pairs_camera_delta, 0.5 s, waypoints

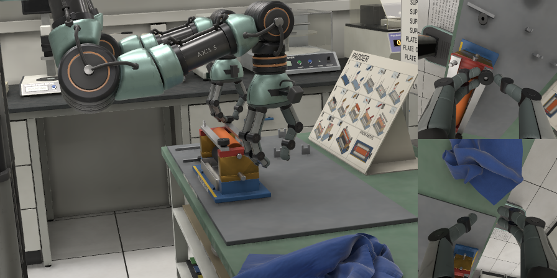R 114 28 1232, 5 97 22, -84 17 -52, 36, tips 0 -27 145, 12 26 147, -12 26 147. L 52 -62 1794, 6 97 23, 86 -16 49, 24, tips 0 20 145, 12 -20 147, -12 -21 146. Base. Camera 1332, -5 -97 -23

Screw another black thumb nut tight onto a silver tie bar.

R: position x=+0 y=+0 z=+0 thumb thumb_x=+0 thumb_y=+1 thumb_z=+0 index index_x=+0 index_y=+0 index_z=+0 middle middle_x=+0 middle_y=+0 middle_z=+0 | L: position x=-2 y=+1 z=+1 rotation rx=-3.3 ry=-61.5 rz=-14.5 grip=+9 thumb thumb_x=+0 thumb_y=+5 thumb_z=+0 index index_x=+0 index_y=-4 index_z=-1 middle middle_x=+0 middle_y=-3 middle_z=+0 | base forward=+0 left=+0 turn_left=+0.0
